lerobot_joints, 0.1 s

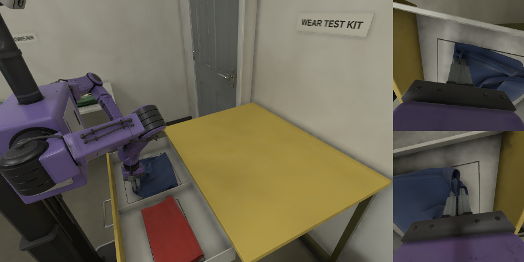R joints 92 -12 46 103 -80 -52 38, 251 60 762, -7 -1 -100, -100 0 7, 8. L joints 78 71 49 131 -110 -67 1, 252 260 762, -7 0 -100, 100 0 -7, 3. Torso joints 799. Base. Camera 287 -724 1502, 31 79 -53, 91 -40 -8
{"right_j1.pos": 92.4, "right_j2.pos": -12.3, "right_j3.pos": 45.9, "right_j4.pos": 102.5, "right_j5.pos": -80.1, "right_j6.pos": -51.9, "right_j7.pos": 37.7, "right_grip.pos": 9, "left_j1.pos": 78.2, "left_j2.pos": 71.3, "left_j3.pos": 48.7, "left_j4.pos": 131.3, "left_j5.pos": -110.1, "left_j6.pos": -67.5, "left_j7.pos": 0.8, "left_grip.pos": 4, "t1.pos": 798.8, "forward.pos": 0.0, "left.pos": 0.0, "turn_left.pos": 0.0}

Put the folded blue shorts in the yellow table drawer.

{"right_j1.pos": 92.5, "right_j2.pos": -12.6, "right_j3.pos": 45.8, "right_j4.pos": 102.8, "right_j5.pos": -80.3, "right_j6.pos": -51.9, "right_j7.pos": 38.2, "right_grip.pos": 25, "left_j1.pos": 78.0, "left_j2.pos": 71.6, "left_j3.pos": 48.5, "left_j4.pos": 131.6, "left_j5.pos": -110.6, "left_j6.pos": -67.4, "left_j7.pos": 1.0, "left_grip.pos": 22, "t1.pos": 798.8, "forward.pos": 0.1, "left.pos": 0.0, "turn_left.pos": 0.0}
